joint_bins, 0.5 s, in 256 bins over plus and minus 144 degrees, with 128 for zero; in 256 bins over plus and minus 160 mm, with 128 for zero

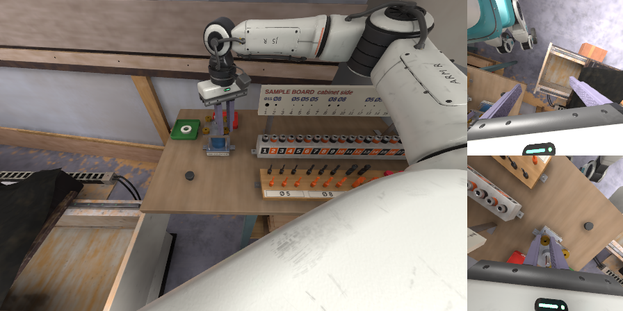R joints 104 35 -102 85 -78 87 -134, 524 -194 136, 0 0 -100, -3 100 0, 23. L joints -8 125 41 112 -46 101 -138, 319 305 345, 0 0 -100, 0 100 0, 128. Torso joints 345. Base. Head -26 50. Camera 140 -35 489, 57 -29 -77, -45 -90 0

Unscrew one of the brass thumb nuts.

128 128 129 128 128 128 121 68 128 128 128 128 128 128 128 255 128 128 128 128 128 128
